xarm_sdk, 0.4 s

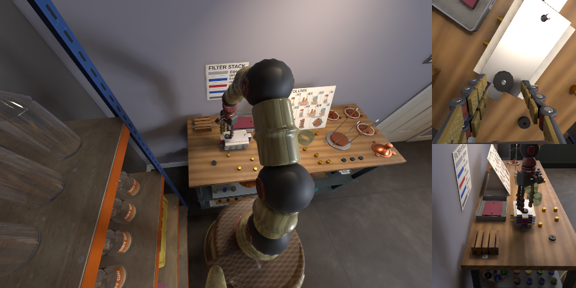R 593 -106 137, -1 0 -100, -93 -38 1, 52. Base. Camera 46 166 927, 52 -19 -83, -34 -94 0
arm.set_servo_cartesian([593.4, -105.9, 137.3, 179.6, 0.2, -67.8])
arm.set_gripper_position(336)
base.move(0.0, 0.0, 0.0)

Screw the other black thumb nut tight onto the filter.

arm.set_servo_cartesian([569.8, -78.2, 150.2, 179.5, 0.4, -55.1])
base.move(-0.1, 0.0, 0.0)
